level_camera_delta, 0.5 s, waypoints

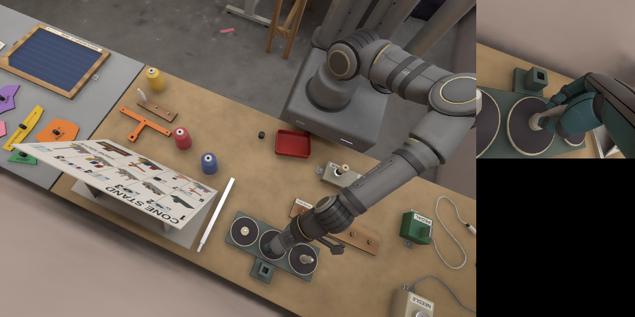R 141 693 11, 0 100 1, -88 1 -47, 10, tips 16 28 104, 19 50 105, 3 50 105. Base. Camera 761, 5 93 36, 100 -5 0

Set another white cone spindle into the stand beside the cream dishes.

R499499498501609502490t498510496i499494498m500497500 B500500500
